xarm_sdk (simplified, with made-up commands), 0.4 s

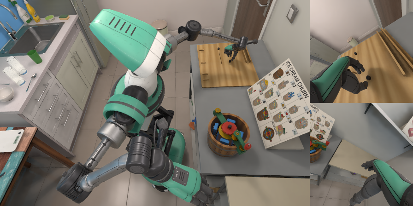R 348 -414 431, 0 0 -100, 100 -1 0, 96, tips 15 -12 123, 21 106 124, 4 106 125, -13 107 122, -28 104 102. L 452 632 60, 0 0 -100, 49 -87 0, 30, tips 15 -24 125, 24 -69 126, 6 -69 125, -10 -40 66, -21 -39 60. Base. Camera 368 -540 1004, -29 53 -80, 94 32 -13
right.set_servo_cartesian([348.2, -413.9, 430.5, 180.0, -0.1, 89.5])
right.set_gripper_position(850)
right.move_thumb(15.0, -12.1, 123.1)
right.move_index(21.1, 105.7, 124.2)
right.move_middle(4.0, 106.3, 125.3)
right.move_ring(-12.5, 106.7, 121.6)
right.move_little(-28.2, 104.4, 102.2)
left.set_servo_cartesian([451.9, 631.7, 59.8, -180.0, 0.3, 29.4])
left.set_gripper_position(267)
left.move_thumb(15.2, -24.0, 124.7)
left.move_index(23.6, -69.1, 125.7)
left.move_middle(6.3, -69.0, 125.2)
left.move_ring(-9.6, -40.3, 65.6)
left.move_little(-21.5, -39.2, 59.5)
base.move(0.0, 0.0, 0.0)

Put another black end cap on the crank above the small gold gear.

right.set_servo_cartesian([347.9, -414.1, 430.4, 180.0, -0.1, 89.5])
right.move_thumb(14.9, -12.0, 123.1)
left.set_servo_cartesian([452.0, 633.5, 54.2, -179.8, 0.1, 29.8])
left.set_gripper_position(265)
left.move_thumb(15.0, -23.6, 124.8)
left.move_index(23.7, -69.5, 125.8)
left.move_middle(6.3, -68.6, 125.2)
left.move_ring(-9.6, -40.3, 65.3)
left.move_little(-21.3, -39.2, 59.6)
base.move(0.1, -0.1, 0.0)
